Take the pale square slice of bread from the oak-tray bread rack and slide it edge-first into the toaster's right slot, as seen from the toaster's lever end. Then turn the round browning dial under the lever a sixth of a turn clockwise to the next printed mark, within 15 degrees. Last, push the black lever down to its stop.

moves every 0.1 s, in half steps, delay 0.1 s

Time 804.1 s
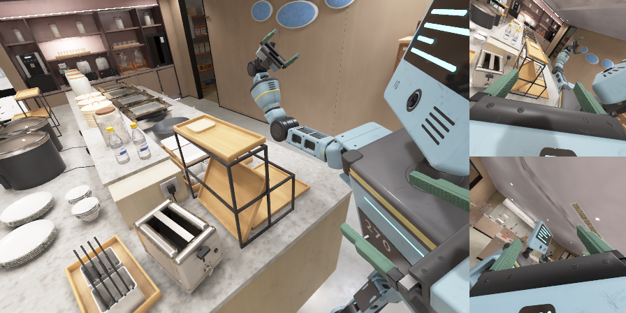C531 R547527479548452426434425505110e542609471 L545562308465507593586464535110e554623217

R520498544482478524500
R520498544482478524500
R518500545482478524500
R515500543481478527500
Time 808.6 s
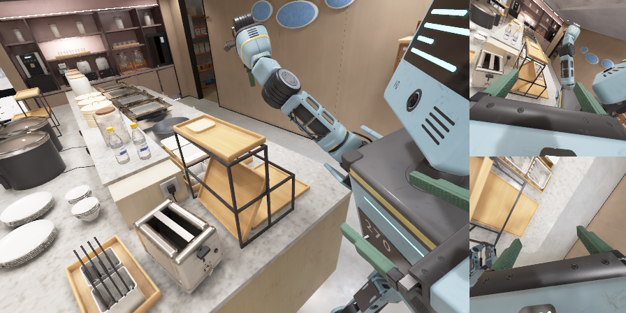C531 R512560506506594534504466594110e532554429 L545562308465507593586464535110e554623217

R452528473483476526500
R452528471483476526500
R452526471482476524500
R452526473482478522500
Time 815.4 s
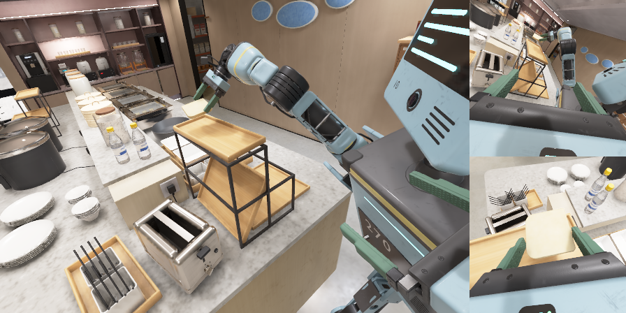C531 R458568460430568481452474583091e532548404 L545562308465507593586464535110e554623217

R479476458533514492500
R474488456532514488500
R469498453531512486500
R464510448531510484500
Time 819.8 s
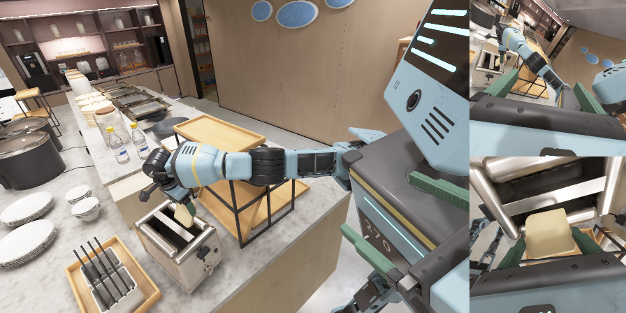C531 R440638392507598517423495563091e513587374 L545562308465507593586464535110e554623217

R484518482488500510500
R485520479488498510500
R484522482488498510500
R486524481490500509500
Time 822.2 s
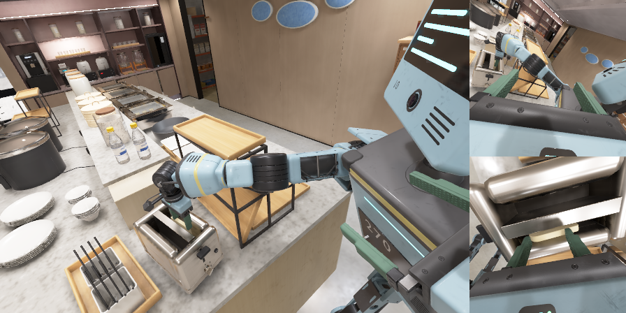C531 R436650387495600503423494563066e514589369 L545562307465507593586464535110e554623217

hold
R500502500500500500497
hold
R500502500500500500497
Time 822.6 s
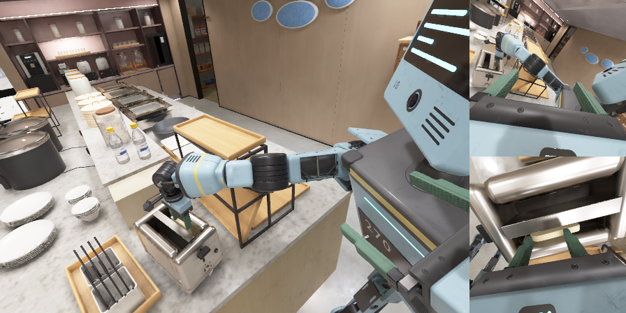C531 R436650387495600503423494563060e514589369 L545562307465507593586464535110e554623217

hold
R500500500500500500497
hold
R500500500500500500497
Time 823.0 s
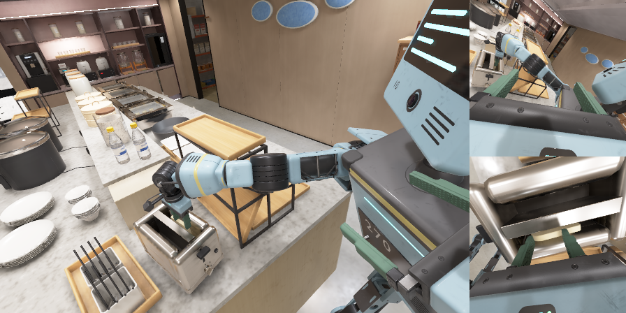C531 R436651387495600504423494563054e514589369 L545562308465507593586464535110e554623217

hold
R500502500499500498497
hold
R498502501500500500497
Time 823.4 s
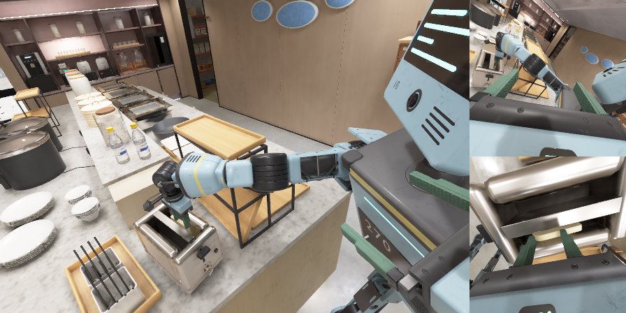C531 R436650387495600503423494563049e514589369 L545562308465507593586464535110e554623217

hold
R500502500500500500497
hold
R501502502500500500497
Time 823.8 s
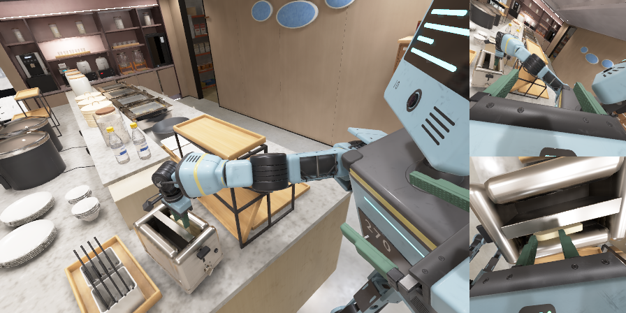C531 R436650387495600503423494563043e514589370 L545562308465507593586464535110e554623217

hold
R500502500500500500497
hold
R500494500500500500540
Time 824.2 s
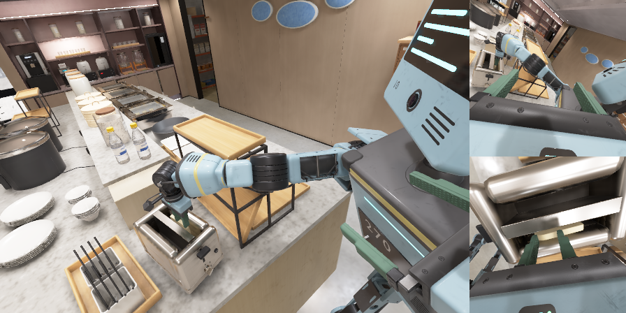C531 R436650388495600503423494563037e514589369 L545562308465507593586464535110e554623217

R500480500500500500540
R500460500500500500540
R500440500500500500540
R498428501500500500540
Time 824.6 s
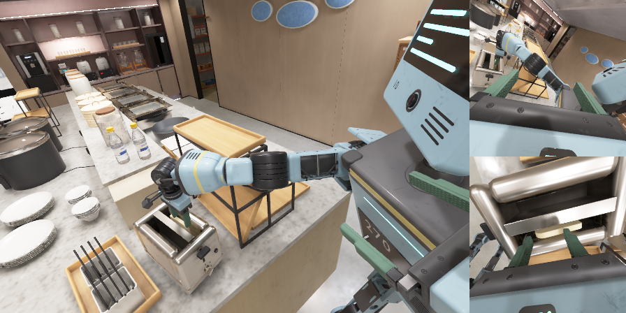C531 R436646387495600503422494563068e514587370 L545562308465507593586464535110e554623217

R498422499500500500527
R499428498
R500446500
R500468500
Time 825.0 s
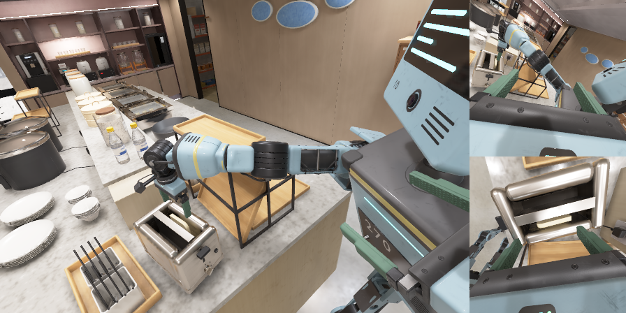C531 R436630387495600503422494563110e515581373 L545562308465507593586464535110e554623217

R498486501
hold
hold
hold
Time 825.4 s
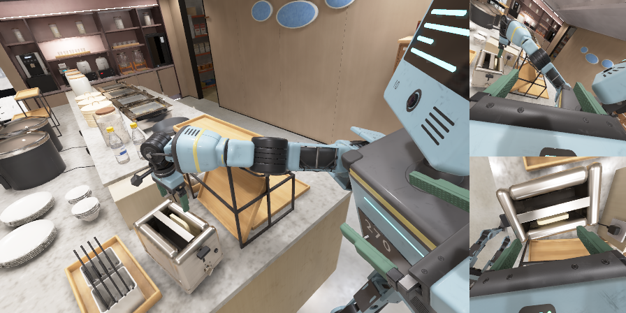C531 R436625388495600504422494563110e515580375 L545562308465507593586464535110e554623217

Le511494488
Le534482467
Le551472453
L502500499e558468451
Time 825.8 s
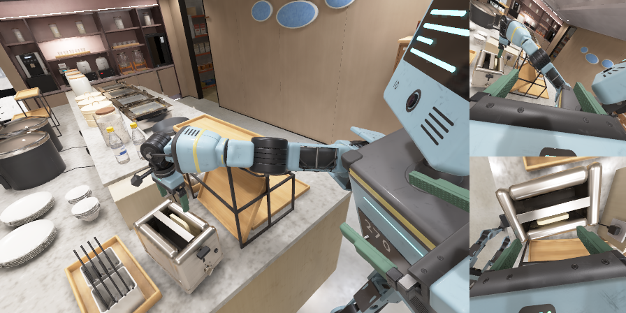C531 R436626388495600503422494563110e515580375 L544562308465508593586464535110e558622214

Le560466455
Le557464462
L500500500e557464466
Le553464474
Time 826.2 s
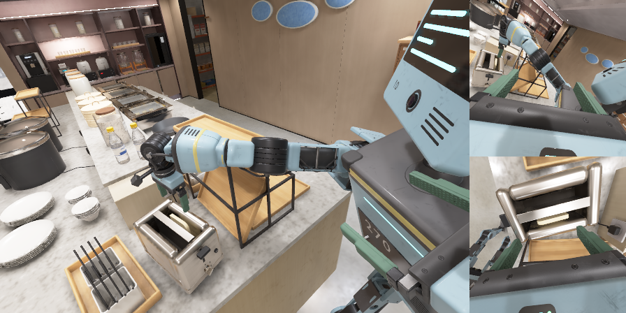C531 R436626388495600503422494563110e515580375 L545562308465508593586464535110e570614204

Le548466479
L500500500e545466482
R500502500 Le542468485
Le538470488
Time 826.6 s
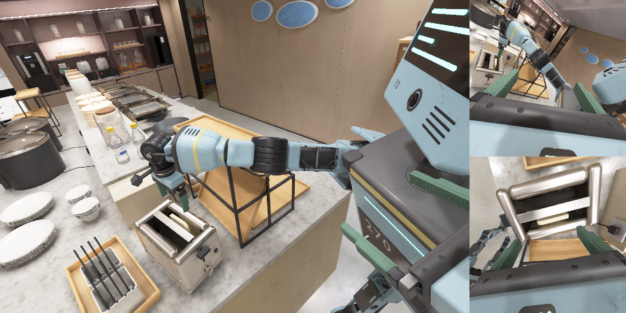C531 R436626387495600503422494563110e515580375 L545562308465508593586464535110e581607199

Le537470491
Le531476493
Le528476496
L500500500e528476496
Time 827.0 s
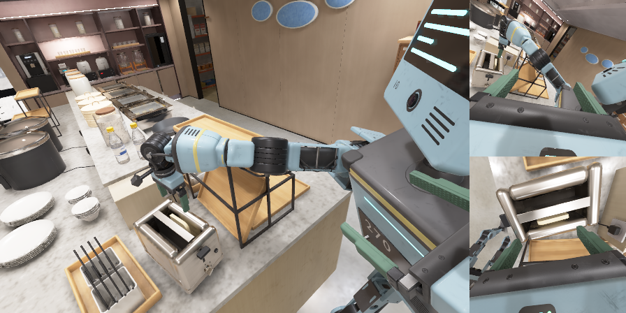C531 R436626387495600503422494563110e515580375 L545562308465508593586464535110e589600197

Le528476496
Le524478497
Le520480498
Re499498502 Le521482500
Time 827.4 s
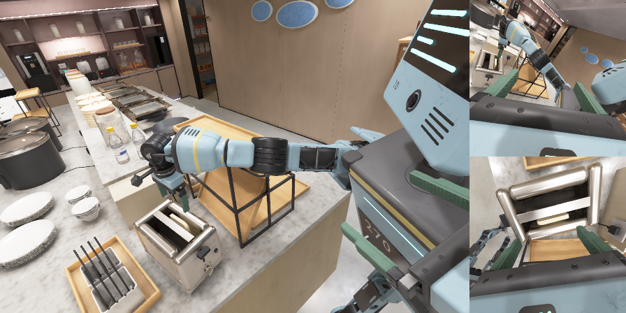C531 R436626387495600503422494563110e515580375 L545562308465508593586464535110e595595196

L500500500e519484501
Le519484501
L494500502502500501460
L481512506504500505460e500496500
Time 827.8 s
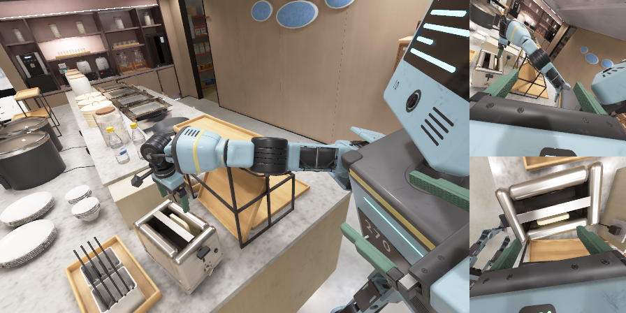C531 R436626388495600503422494563110e515580375 L545562308465508593586464535110e599592196

L460528512507502508460
L439540518512502511460
L425550522517500514464
L424554525517498516500
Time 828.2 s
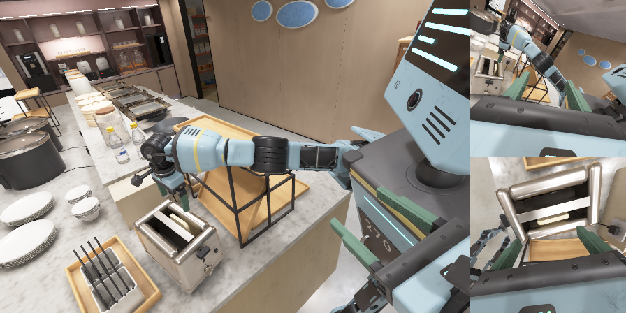C531 R436626388495600503422494563110e515580375 L537567310466500594589467532064e594593197

L429554528517498516500
L433556533519496515500
L433560535519494513500
L434564539519494515500
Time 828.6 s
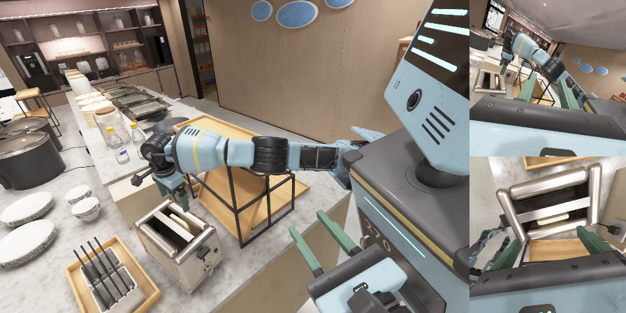C531 R436626387495600503422494563110e515580375 L523577316466486593592473530042e577608201

L439566539519492515500
L439570541519490513500
L444568542519488513500
L446568543518488511500
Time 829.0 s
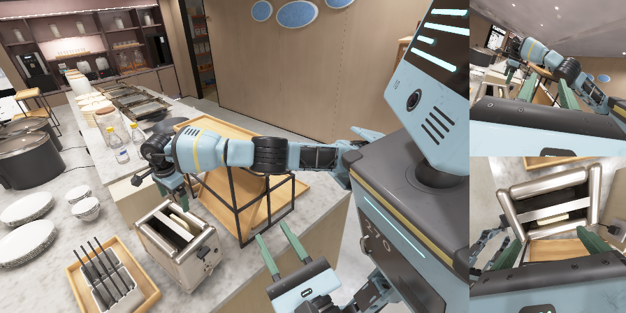C531 R436626387495600504422494563110e515580375 L507593325463466587593480531042e564636214

L449568540517486507500
L451570538514484504500
L453568539514484504500
L457564536511484503500
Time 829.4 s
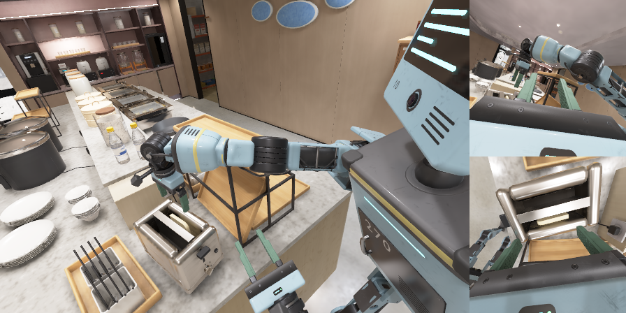C531 R436626387495600503422494563110e515580375 L497606333458454579591482538042e565668240

L458566535511482501500
L462564532510482499500
L462568534509482495500
L460572535508482491500
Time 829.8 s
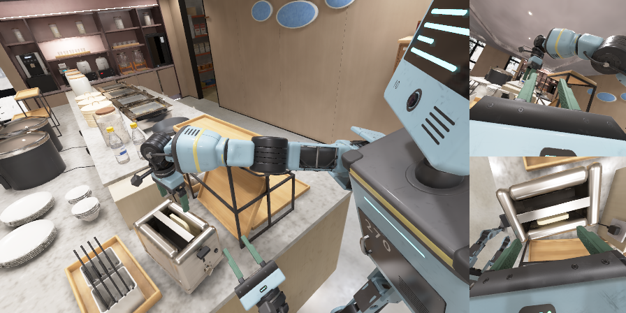C531 R436626387495600503422494563110e515580375 L488620341450447568586480547042e576684271

L460584539506480486500e535508588
L465592538499482477500e520504540
L472594533491486469500
L476588526488490466500
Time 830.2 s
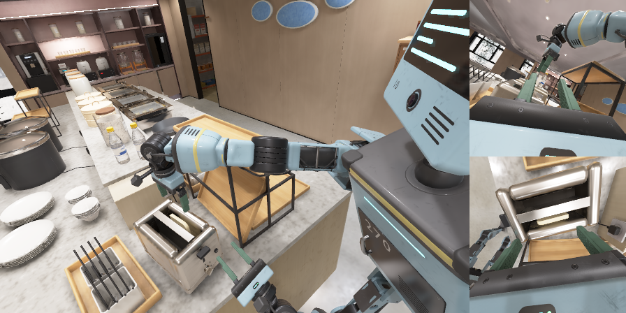C531 R436626388495600503422494563110e515580375 L478639351435450557575469559042e583686289

L483582520487494464500
L483574513485500465500
L480566504484504467500
L477562499482508468500
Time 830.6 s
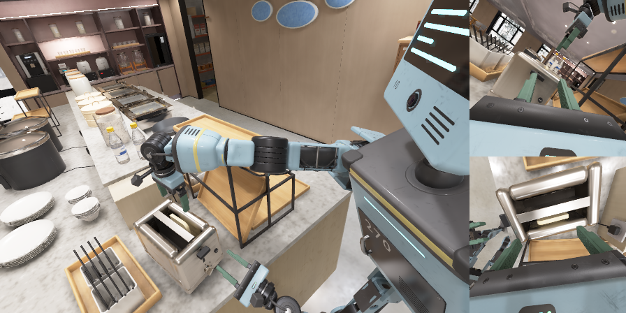C531 R436626388495600503422494563110e515580375 L475656355423472557563458565042e576685276

L476558497480512468500
L478550496481514470500
L480546496481516470500
L482538497481516470500
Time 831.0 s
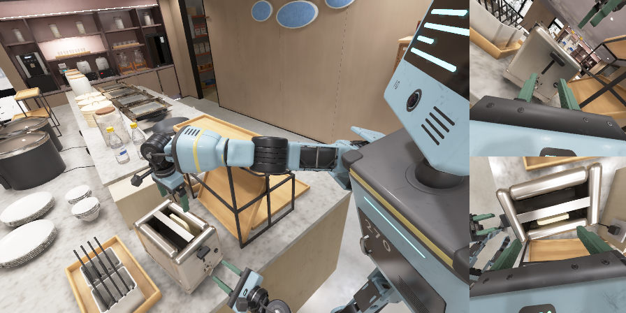C531 R436626387495600503422494563110e515580375 L469670355424502566557453567042e557669256

L482530497481516472500
L487522498485514477500
L491514497490510482500
L495506497495506489500
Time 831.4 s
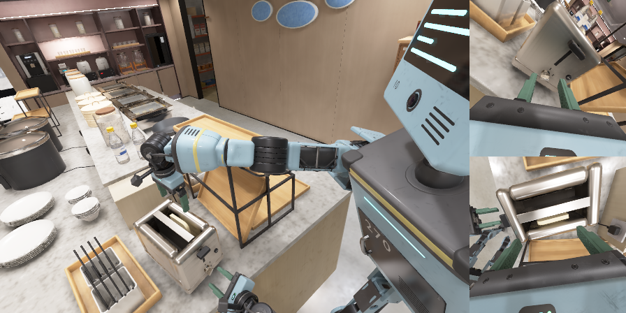C531 R436626387495600503422494563110e515580375 L466678354435525572555451567042e542648250

L500500500497504497500
L502502501
hold
hold
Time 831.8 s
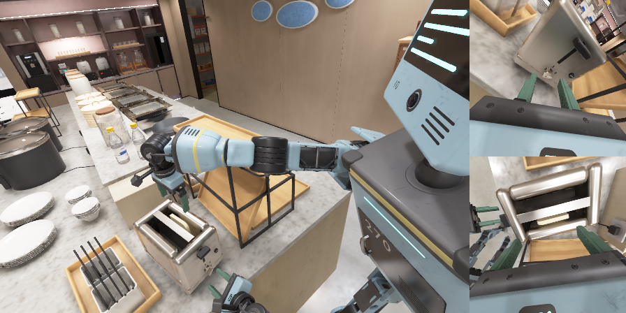C531 R436626387495600503422494563110e515580375 L465679353438530573555450567042e539642250

L498504507
L494514516
L491520526
L488522529
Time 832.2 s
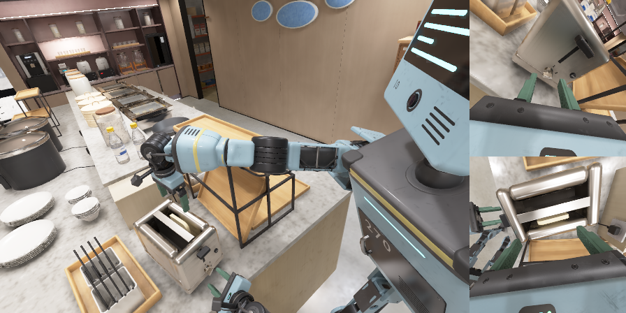C531 R436626387495600503422494563110e515580375 L464681356438530573555450567042e539643252

L486520529
L482514524
L483510520
L486508517
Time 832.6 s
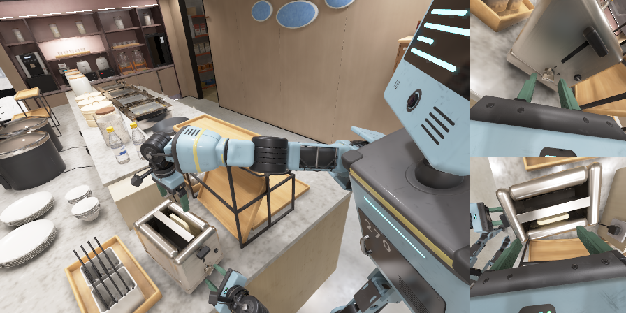C531 R436626387495600503422494563110e515580375 L461684361438530573555450567042e538646260

L491506511
hold
L501500502
hold
hold
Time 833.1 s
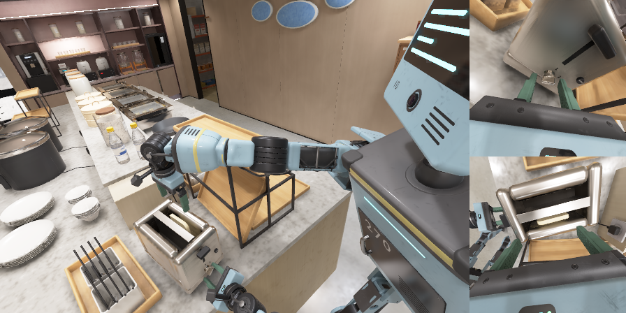C531 R436626387495600503422494563110e515580375 L459685364438530573555450567042e538647264

L499500502
L497500503
L497500503
hold
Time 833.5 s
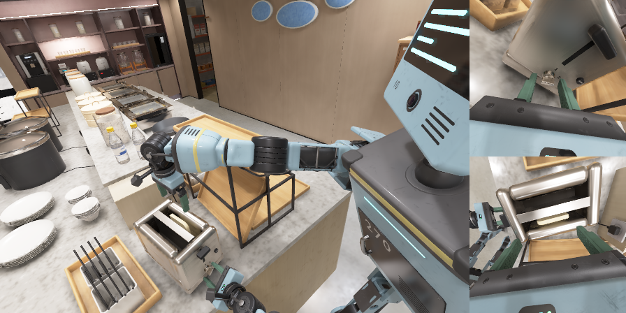C531 R436626387495600503422494563110e515580375 L459685364438530573555450567042e537647264

hold
L500500500500500500495
hold
L500500500500500500495
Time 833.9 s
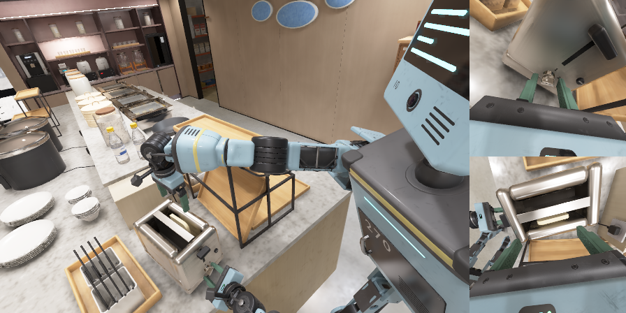C531 R436626387495600503422494563110e515580375 L459685364438530573555450567037e537647265

hold
L500500500500500500495
hold
L500500500500500500495
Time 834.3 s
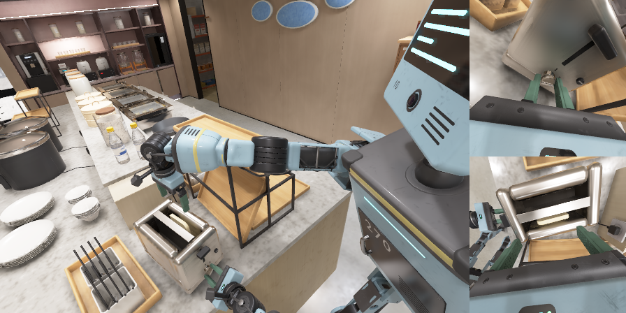C531 R436626387495600503422494563110e515580375 L459685364438530573555450567028e537647265

hold
L500500500500500500495
hold
L500500500500500500495
L500500500495500504500
L498500499486500510500
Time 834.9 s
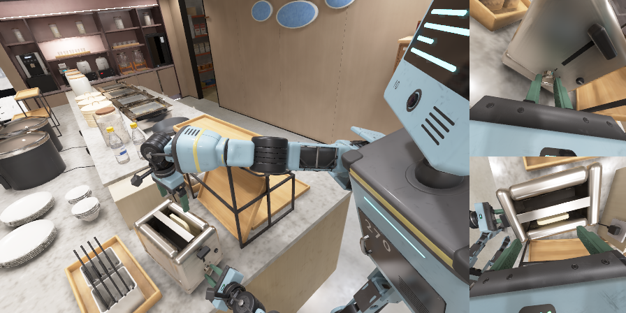C531 R436626387495600503422494563110e515580375 L459685364438530573555451567024e537647265

L498500499478500517500
L498500499471500523500
L498500499470498524500
L498500499470498524500
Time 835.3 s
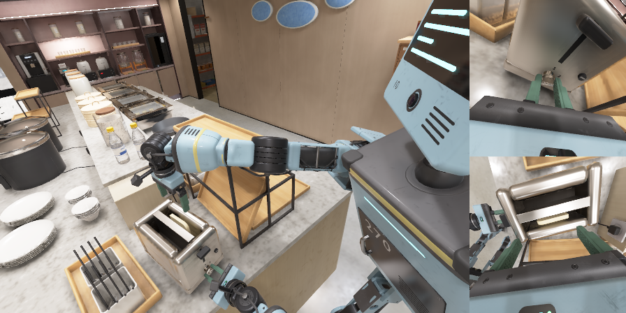C531 R436626388495600503422494563110e515580375 L459685364434532568561471573024e536644265

L498500499470498524500e490482509
L498500499468498524500
L498500499468498524500
L498500499470498524500
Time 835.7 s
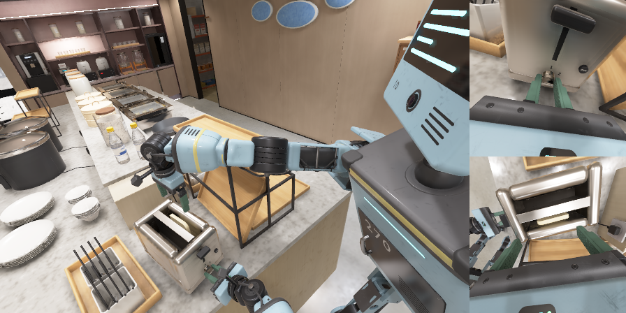C531 R436626388495600503422494563110e515580375 L459685364429534561564496577024e534641267

L497500497470498524500
L497500497470498524500
L497500497470498524500
L497500497470498524500
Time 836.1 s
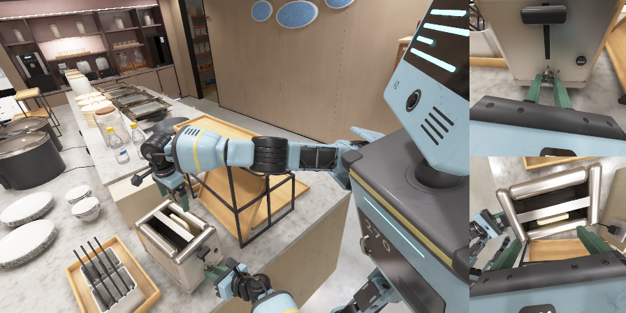C531 R436626388495600503422494563110e515580375 L459685364422532553561529573024e532637270

L497500497473498521500
L497500497478496517500
L497500497486496510500
L497500497495498504504
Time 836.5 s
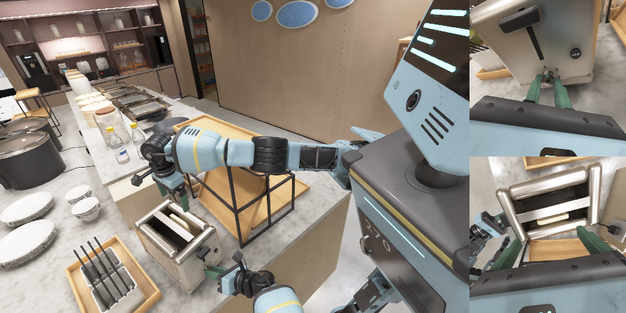C531 R436626388495600503422494563110e515580375 L459685364417529547555551566024e531634274

hold
hold
hold
hold
L497500497500498500514
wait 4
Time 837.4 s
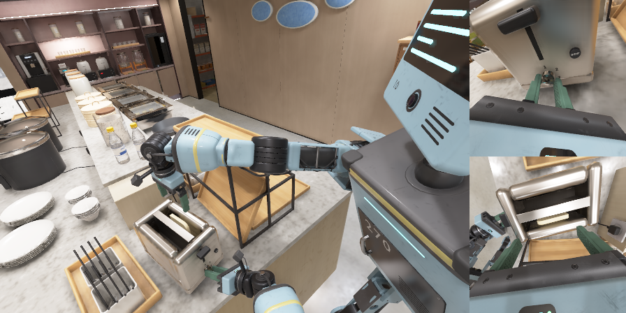C531 R436626388495600503422494563110e515580375 L459685364417529547555551566026e531634274

hold
L506500500
L520494492
L528484483501498496500
